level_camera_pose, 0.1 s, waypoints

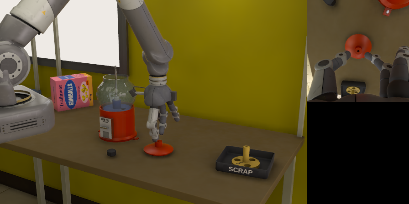R 12 517 1345, 0 100 0, 34 0 94, 41, tips 0 -33 176, 30 118 163, 0 31 178, -30 125 157. Camera 591, 0 29 96, 100 1 0
R503629586500600500534500594041t500500500i500500500m500500500r500500500

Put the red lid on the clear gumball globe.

R503635587500600500534500594041i500506494
